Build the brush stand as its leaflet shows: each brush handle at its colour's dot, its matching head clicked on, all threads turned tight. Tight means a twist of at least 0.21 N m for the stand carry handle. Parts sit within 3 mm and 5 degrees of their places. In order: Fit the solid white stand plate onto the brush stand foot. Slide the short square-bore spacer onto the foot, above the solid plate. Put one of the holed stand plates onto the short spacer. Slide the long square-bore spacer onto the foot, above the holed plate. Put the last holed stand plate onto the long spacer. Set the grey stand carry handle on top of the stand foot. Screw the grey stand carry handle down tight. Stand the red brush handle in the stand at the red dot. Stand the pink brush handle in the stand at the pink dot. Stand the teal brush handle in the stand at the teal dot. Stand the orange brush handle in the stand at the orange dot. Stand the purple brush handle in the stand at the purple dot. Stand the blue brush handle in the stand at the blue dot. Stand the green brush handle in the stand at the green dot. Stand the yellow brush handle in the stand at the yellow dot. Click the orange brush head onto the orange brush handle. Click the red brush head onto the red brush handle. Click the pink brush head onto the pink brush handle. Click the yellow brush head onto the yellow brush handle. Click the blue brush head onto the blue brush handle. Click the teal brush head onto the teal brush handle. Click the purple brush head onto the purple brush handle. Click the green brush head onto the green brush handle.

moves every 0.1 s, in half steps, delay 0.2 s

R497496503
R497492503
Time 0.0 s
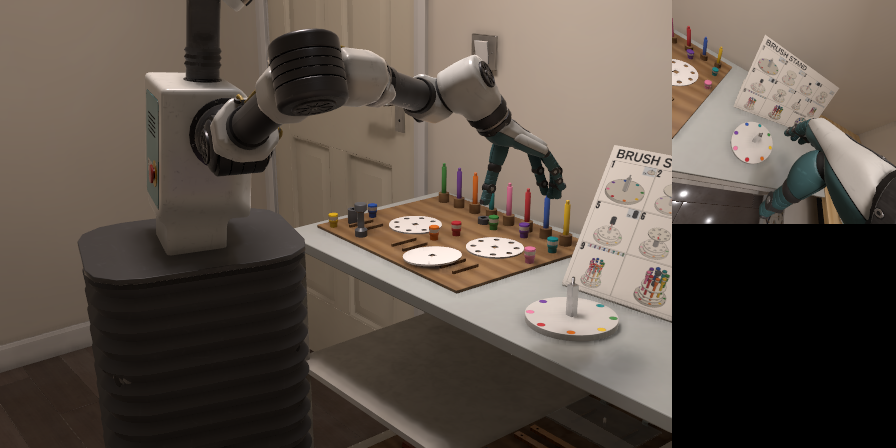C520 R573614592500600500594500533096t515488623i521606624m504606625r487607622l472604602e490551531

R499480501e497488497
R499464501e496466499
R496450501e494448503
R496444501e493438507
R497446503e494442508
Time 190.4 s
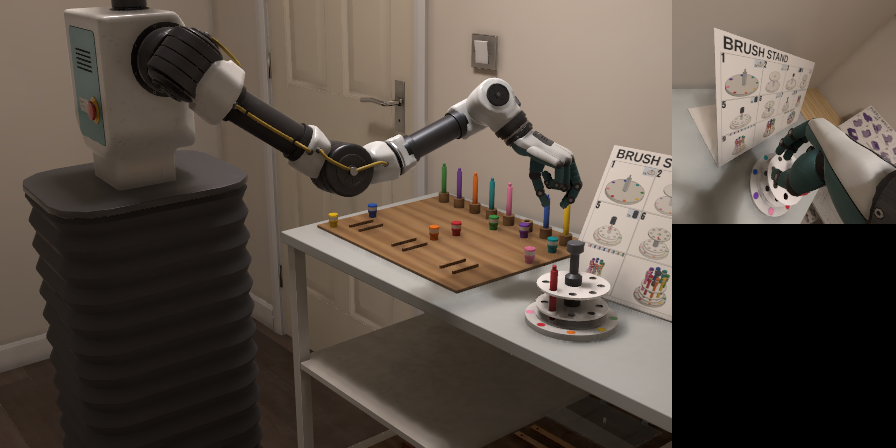C520 R603630648509599496593490465020t515529625i523564625m506564626r490540566l478540559e503608633

B535520571
B533519567
B531517561
B526514551
B520511540
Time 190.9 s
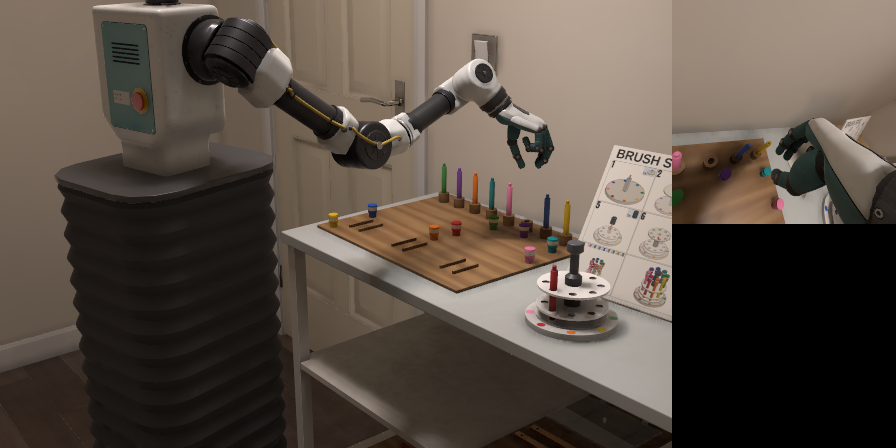C520 R604630718510599498599490490020t515529625i523564625m506564626r490540566l478540559e511608676

B513507525
B506503511
hold
hold
hold
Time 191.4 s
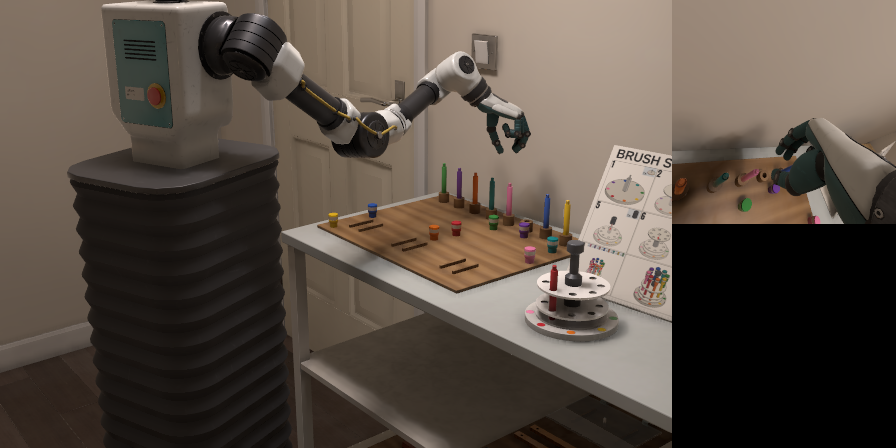C520 R600630740510599499599490499020t515529625i523564625m506564626r490540566l478540559e511609690

hold
hold
hold
hold
hold
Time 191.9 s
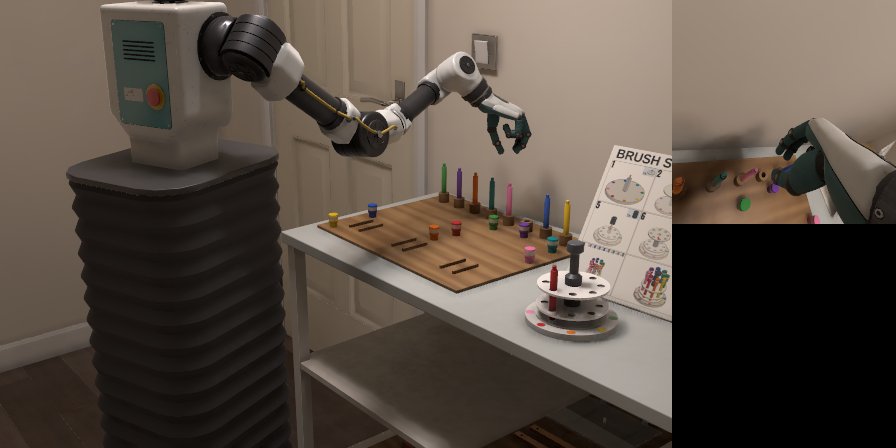C520 R600630740510599499599490499020t515529625i523564625m506564626r490540566l478540559e511608691

R501514501t500498500i500502500m500502500
R506534506
R503552506t500499500i500501500
R500562503
R497556500
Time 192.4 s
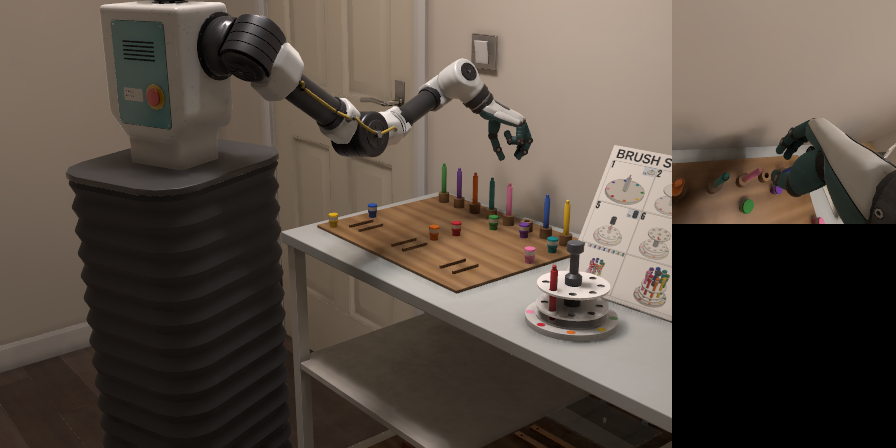C520 R601638741510599499599490499023t515528625i523566625m506566626r490540566l478540559e510609691

R496538499501500499500
R496518499
hold
hold
hold
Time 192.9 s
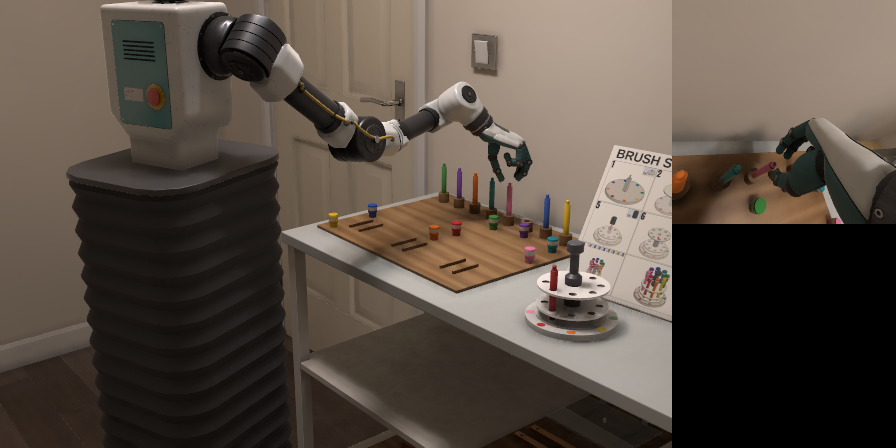C520 R601647741511599500599489499023t515528625i523566625m506566626r490540566l478540559e509610690

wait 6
R497512500
R497530500
R497534500
R497526500
R497512500
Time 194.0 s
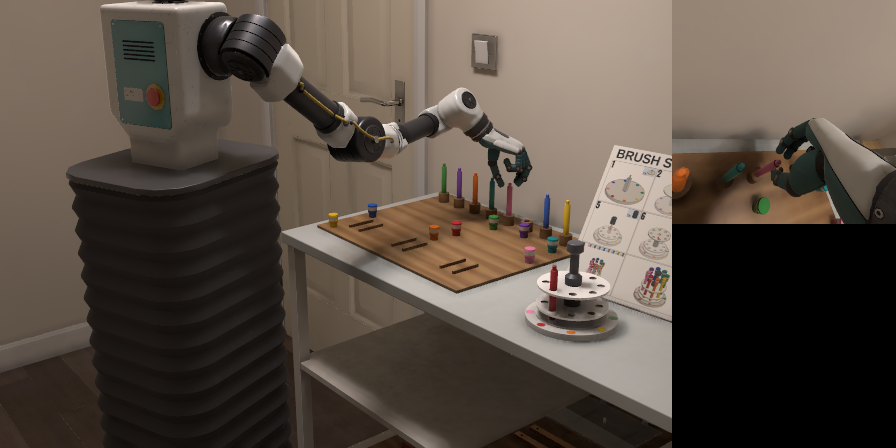C520 R601653741510599500599490499023t515528625i523566625m506566626r490540566l478540559e509611690

hold
hold
Rt500506500i500495500m500494500
hold
Rt500506500i500495500m500494500
Rt500506500i500495500m500494500
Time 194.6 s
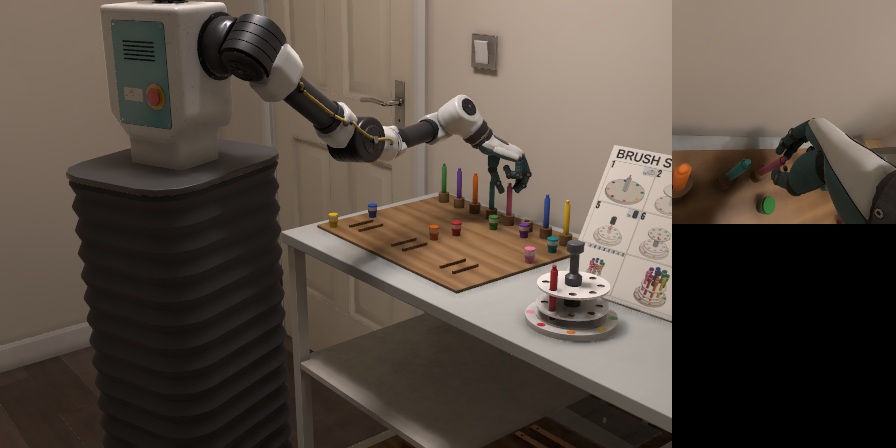C520 R601655741511599500599489499015t515532625i524562625m506562626r490540566l478540559e509611690

Rt500505500i500495500m500494500
Rt500506500i500495500m500494500
Rt500503499i500499500m500498499
R497492500t500507498i499498499m500497498r500500499
R497468500t501512496i499496498m500495497r500500497l501500498
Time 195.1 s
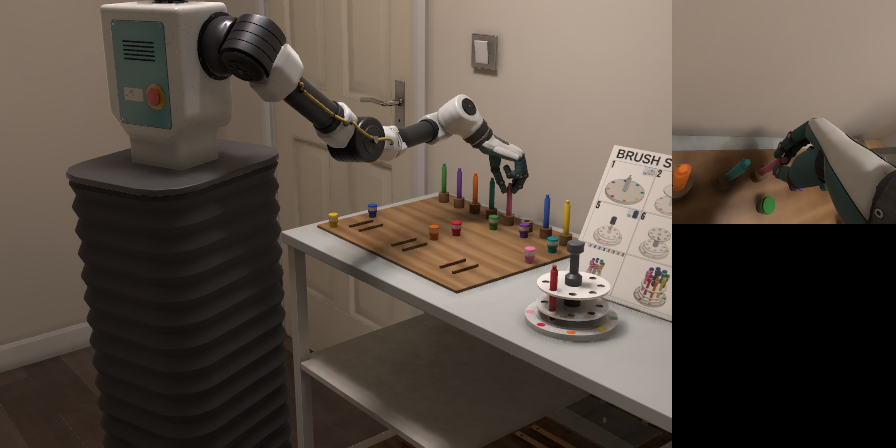C520 R601655741511599500599489499006t515536626i524557626m506556627r490540566l478540559e509611690

R497440497t501513495i499494497m500493496
R494428489500510500500i499494498r500500497l501501497
R493434479500522500500t501513496i499493498r500500497
R492452472500530500500l501500498
R490468467499536501500i499494498r500500497l500500498
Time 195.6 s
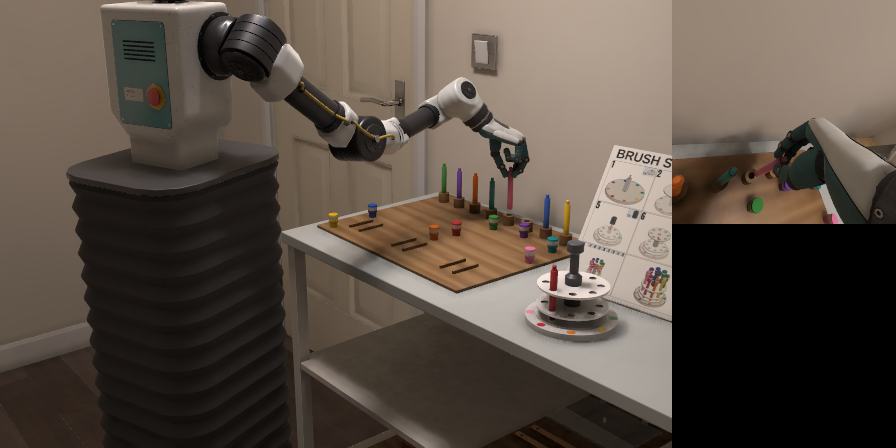C520 R601642739511599499599489491004t515537624i524557625m506556625r490540562l479540556e509610690

R492476466499538501500
R492478466500538500500r500501497l500500498
R492478466499538499500
R490476465497538500500r500501497l500501498
R490476465499538501500
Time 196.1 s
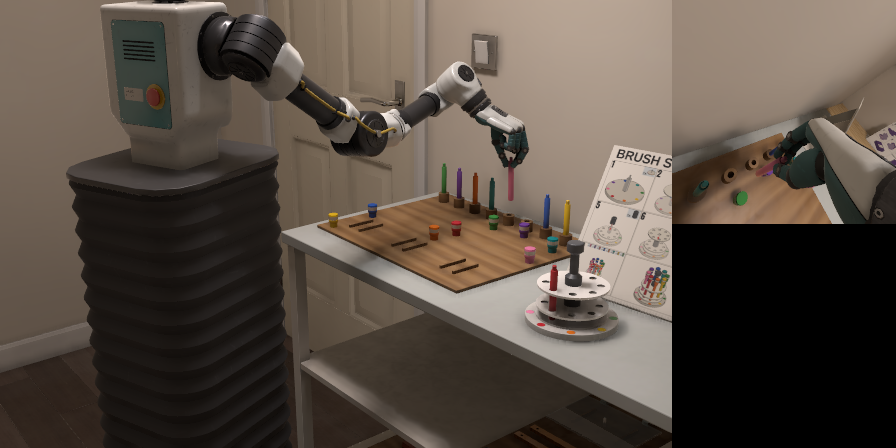C520 R599636729510599496590489457004t515537625i524557625m506556625r490541558l479540553e511607692

R492476466500538500500
R493480470500532500500r500501499l500501499
R493482476500526500500
R494486486500516500500
hold
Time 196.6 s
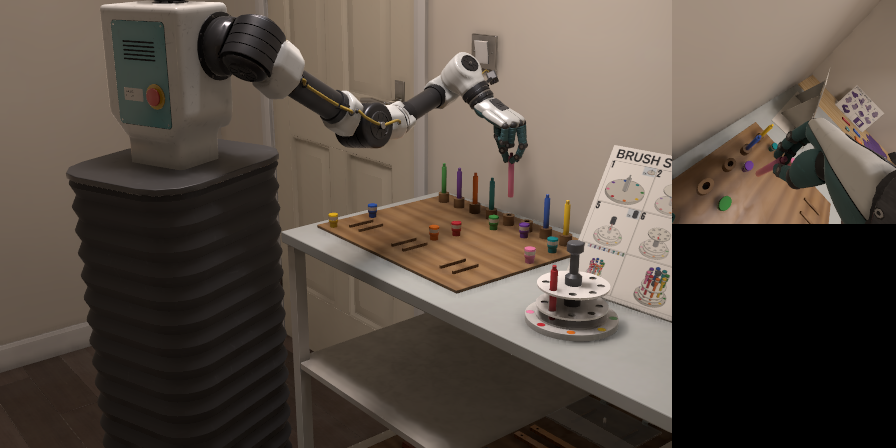C520 R597631721507599493572490431004t515537625i524557625m506556625r490542556l478542551e513603694

hold
hold
B500500497
B499499487
B497498472
B495496458
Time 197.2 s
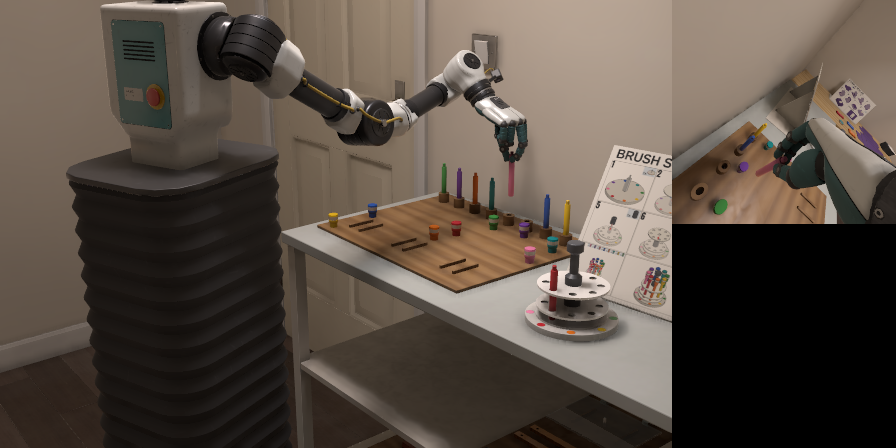C520 R598630718507599492569490429004t515537625i524557625m506556625r490542556l478542551e514603692

R497496494500500500500 B494495447
B494495437
B493495431
B493495429
B493495430
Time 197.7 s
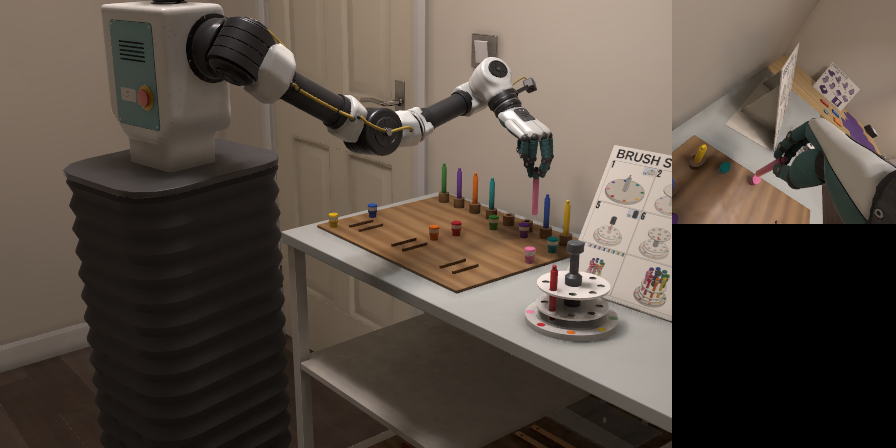C520 R604631675505599491553490416004t515537625i524557625m506556625r490542556l478542551e516603668

B493495432
B493495439
B495496449
B496497461
Rm499494498r499501499 B497498475
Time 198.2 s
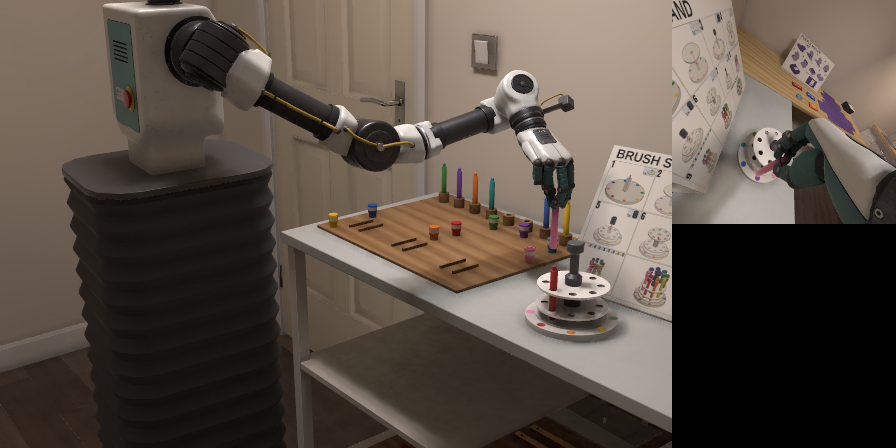C520 R599630627503599490531490405004t515537625i524557625m506556625r490542556l478542551e513603641

B499499490
hold
hold
hold
hold
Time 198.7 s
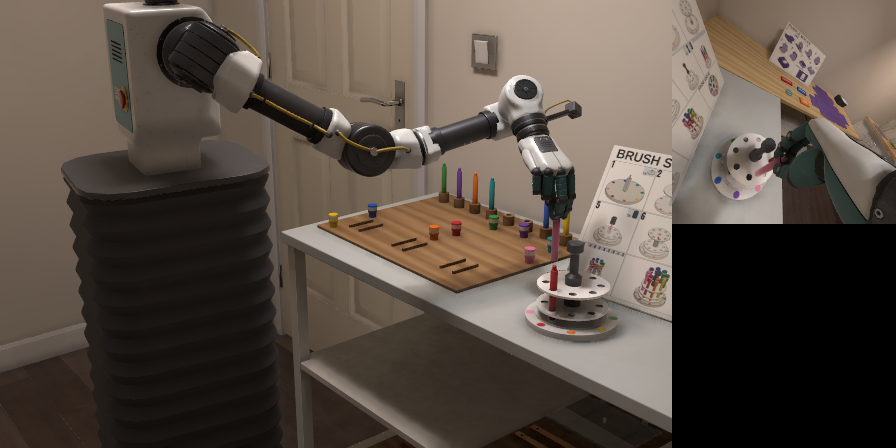C520 R597631619502599490526490404003t515538625i524557625m506555626r489543556l478542551e511603637

hold
hold
hold
Ri498493497
hold
R497496500
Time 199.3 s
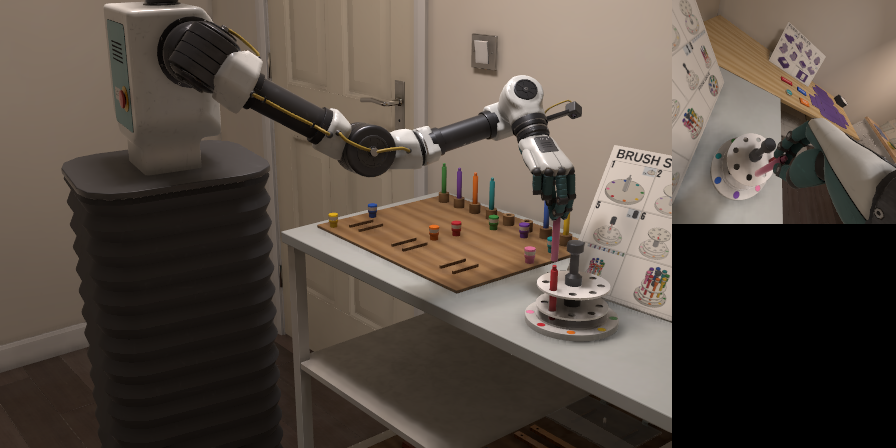C520 R597630618502599490526490404003t515538625i524557625m506555626r489543556l478542551e511603636

R493498496500506500500
R487502490500514500500
R484506484501520499500
R482508479501524499500
R482508479501526499500
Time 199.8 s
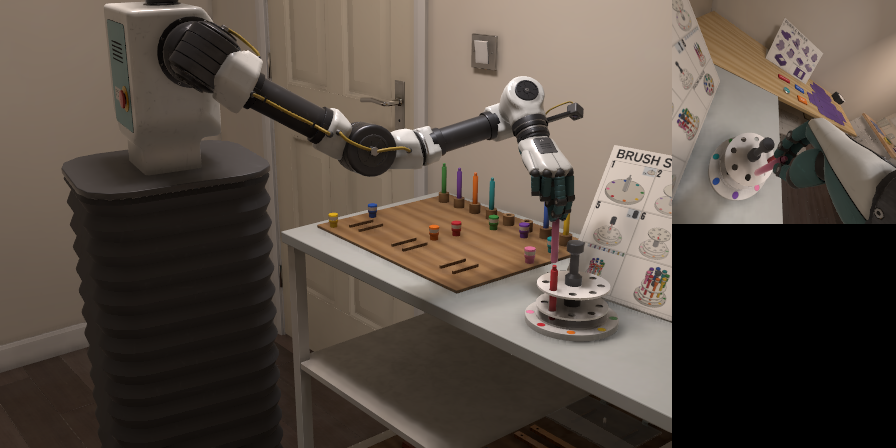C520 R596631617502599490520490402003t515538625i524557625m505555626r489543556l478542551e512602636

R482508482500524500500
R487510487500516500500
R490512493500510500500
R494508497
hold
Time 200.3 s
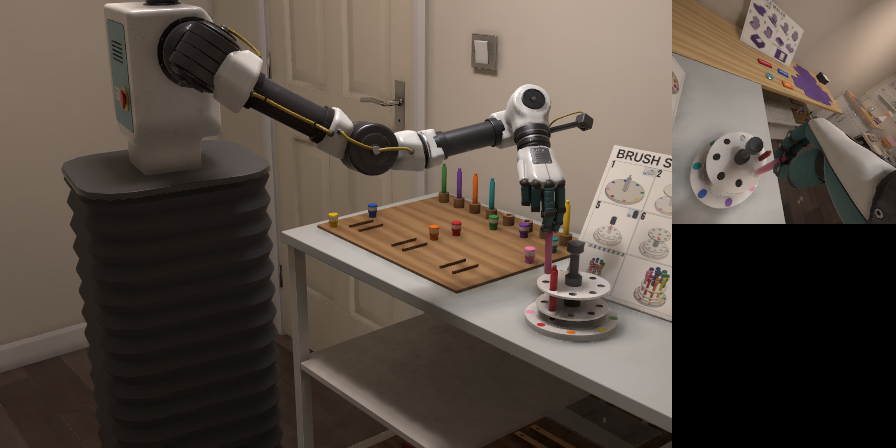C520 R592635612500600491500491400003t515538625i524557625m505555626r489543556l478542551e512602634

hold
hold
R496496501
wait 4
R497498500
R497502500503500500500
R497506500t501513495m501496498
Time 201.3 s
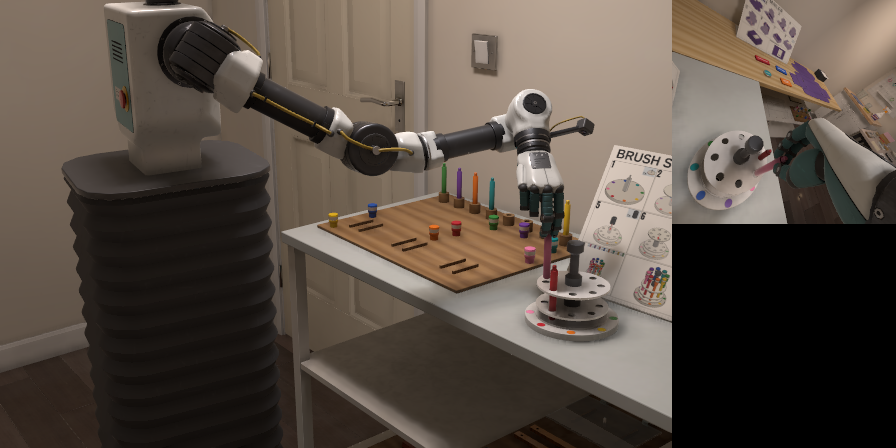C520 R592636612500600491499491400003t515538625i524557625m505555626r489543556l478542551e512602634

R497508500
R496508501
R496506501
R496496501
hold
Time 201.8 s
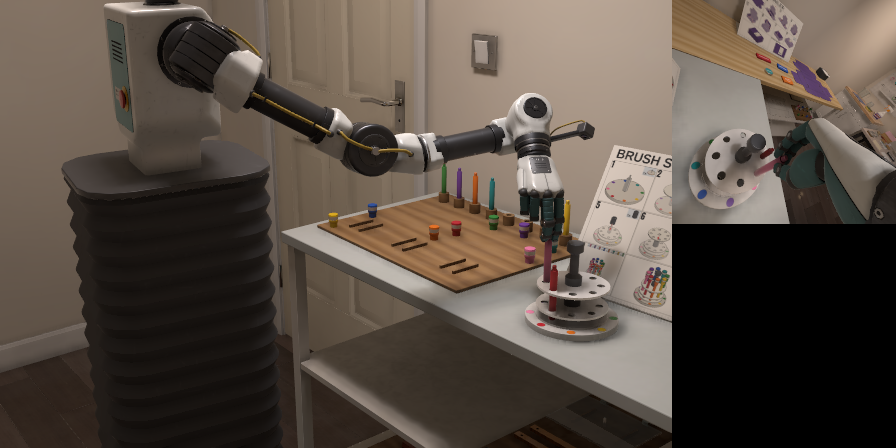C520 R592638612500600492499492400003t516538624i524558625m507556626r489543556l478542551e512602634

hold
hold
hold
R497496500
R499492501
R499484501
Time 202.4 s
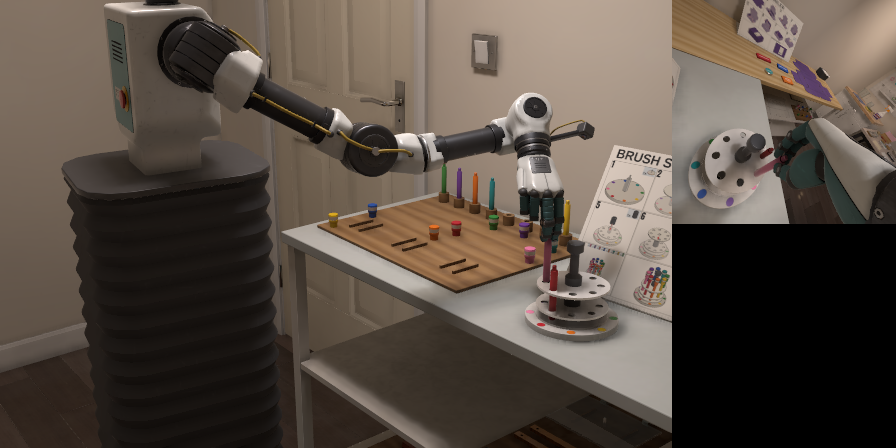C520 R592638612500600492499492400003t516538624i524558625m507556626r489543556l478542551e512602634

R496480501
hold
hold
hold
hold
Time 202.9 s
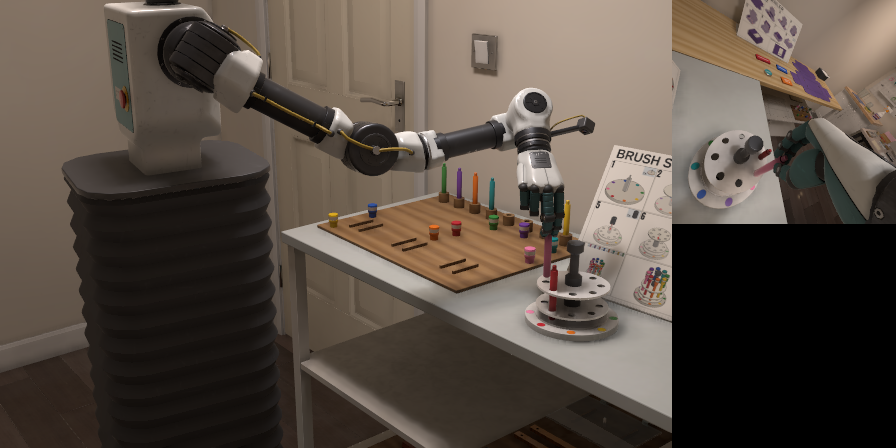C520 R592636612500600492499492400003t516538624i524558625m507556626r489543556l478542551e512602634

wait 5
R497498500499500501500
R497500500
R497502500497500500500
R496504501497500500500
R496506501499500501500
R497506500
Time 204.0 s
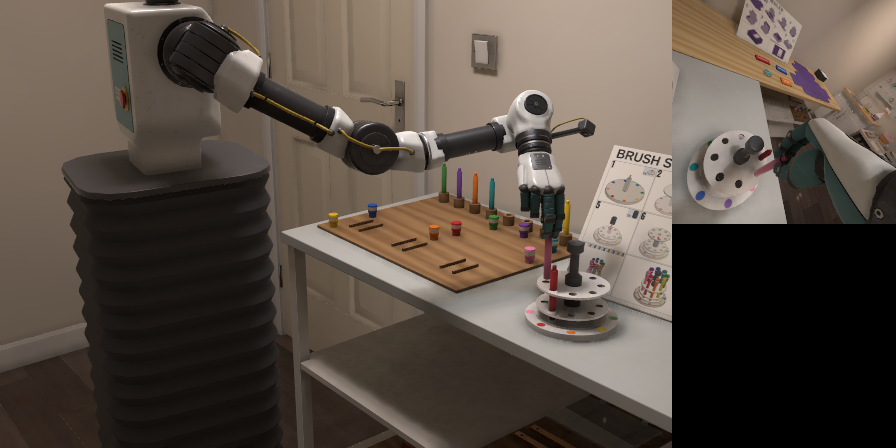C520 R592637611499600490499490400003t516538624i524558625m507556626r489543556l478542551e512601634

R497506500
R496506501
hold
hold
hold
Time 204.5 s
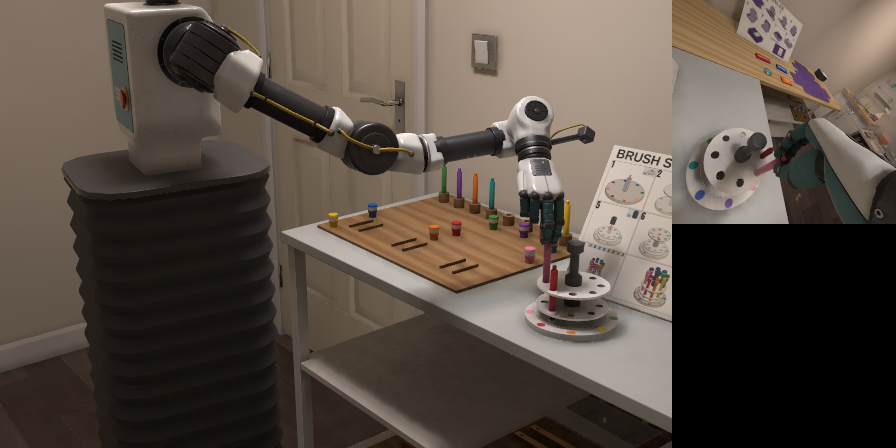C520 R592640612499599490499490400003t516538624i524558625m507556626r489543556l478542551e512601634

R497496500
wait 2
R497512500
R497528500
R496536501
R497536503
R496534501
